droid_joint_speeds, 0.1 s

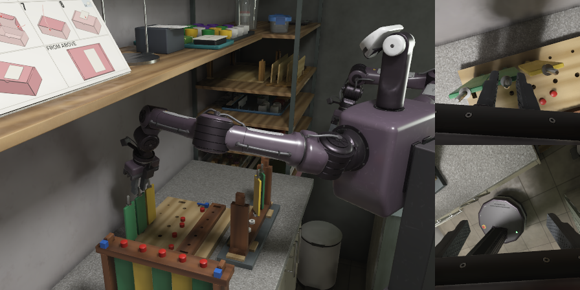R joints 143 74 -137 107 -78 27 115, 441 -343 232, 5 29 -96, 11 -95 -28, 110. L joints 112 54 -124 62 -65 13 -69, 628 491 195, 30 5 -95, 18 -98 0, 25. Torso joints 840. Base. Camera -476 1026 828, 73 -58 -37, -62 -78 0

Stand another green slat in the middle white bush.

[-0.01, -0.01, 0.00, -0.01, 0.01, 0.00, 0.00, 0.00, -0.01, 0.01, 0.00, 0.00, 0.01, 0.00, 0.00, 0.78, 0.000, 0.000, 0.000, 0.00]
